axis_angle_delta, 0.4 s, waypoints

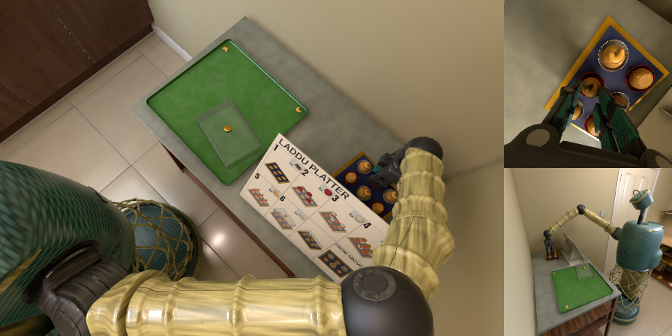R 794 -583 59, 1 0 -100, -99 -12 -1, 31. Base. Camera 327 -379 930, 25 15 -96, 63 -78 4

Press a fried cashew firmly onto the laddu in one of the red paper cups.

position: -0.1 0.0 1.4; rotation: -0.04 0.09 1.00 1.0
base: 0.0 0.0 0.0
